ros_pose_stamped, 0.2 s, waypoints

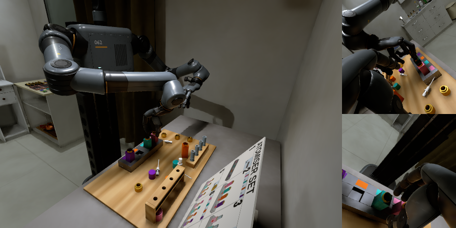R 457 -39 124, 0 3 -100, -100 1 0, 36, tips 17 20 123, 26 73 125, 6 73 125, -13 40 67. L 447 193 182, 5 -34 -94, -12 93 -35, 96, tips 17 13 122, 29 -106 123, 6 -107 125, -18 -107 121. Camera 925 -482 493, -58 70 -40, 76 65 4
right_pose: {position: {x: 0.4574, y: -0.0393, z: 0.1235}, orientation: {x: -0.702, y: 0.712, z: 0.012, w: 0.011}}
right_gripper: {position: 0.0361}
right_thumb: {thumb_x: 0.0166, thumb_y: 0.0203, thumb_z: 0.1235}
right_index: {index_x: 0.0259, index_y: 0.0728, index_z: 0.1251}
right_middle: {middle_x: 0.0056, middle_y: 0.0729, middle_z: 0.1247}
right_ring: {ring_x: -0.0131, ring_y: 0.0403, ring_z: 0.0666}
left_pose: {position: {x: 0.4469, y: 0.1926, z: 0.1816}, orientation: {x: -0.064, y: 0.982, z: -0.176, w: 0.016}}
left_gripper: {position: 0.0960}
left_thumb: {thumb_x: 0.0169, thumb_y: 0.0127, thumb_z: 0.1220}
left_index: {index_x: 0.0291, index_y: -0.1060, index_z: 0.1235}
left_middle: {middle_x: 0.0056, middle_y: -0.1069, middle_z: 0.1246}
left_ring: {ring_x: -0.0180, ring_y: -0.1070, ring_z: 0.1210}

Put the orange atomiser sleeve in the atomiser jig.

right_pose: {position: {x: 0.4982, y: -0.0130, z: 0.1225}, orientation: {x: -0.601, y: 0.798, z: 0.022, w: 0.039}}
right_gripper: {position: 0.0365}
right_thumb: {thumb_x: 0.0167, thumb_y: 0.0198, thumb_z: 0.1235}
right_index: {index_x: 0.0263, index_y: 0.0730, index_z: 0.1251}
right_middle: {middle_x: 0.0056, middle_y: 0.0731, middle_z: 0.1247}
right_ring: {ring_x: -0.0132, ring_y: 0.0403, ring_z: 0.0667}
left_pose: {position: {x: 0.4472, y: 0.1927, z: 0.1814}, orientation: {x: -0.064, y: 0.982, z: -0.176, w: 0.016}}
left_thumb: {thumb_x: 0.0168, thumb_y: 0.0126, thumb_z: 0.1220}
